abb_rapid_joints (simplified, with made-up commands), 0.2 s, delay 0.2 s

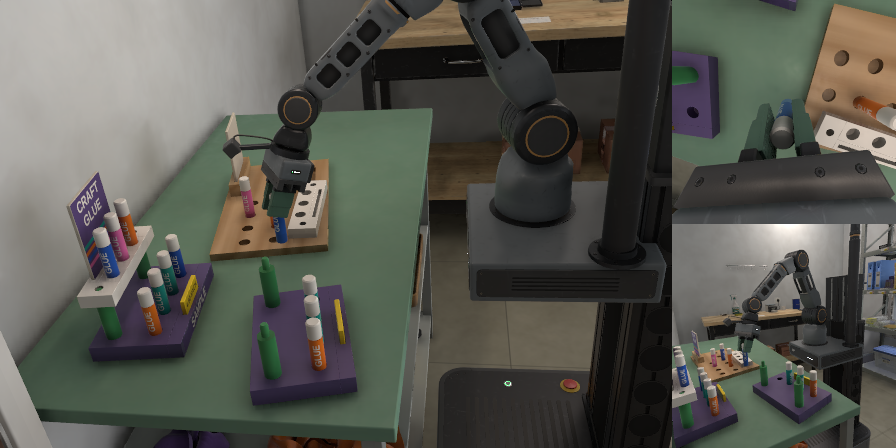R joints -14 19 112 14 28 -29, 521 133 124, 32 19 -93, 52 -85 1, 20. Torso joints 465. Base. Camera 197 1151 678, 18 -85 -49, -98 -15 -10
MoveAbsJ [-13.5,18.9,112.4,13.6,28.1,-28.9], v10, fine, tool0;
g_MoveTo 20.0;
Set_torso [465.0];
Set_base [0.0,0.0,0.0];

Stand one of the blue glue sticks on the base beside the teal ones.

MoveAbsJ [-26.3,17.1,113.8,19.5,30.7,-42.4], v400, fine, tool0;
g_MoveTo 17.1;
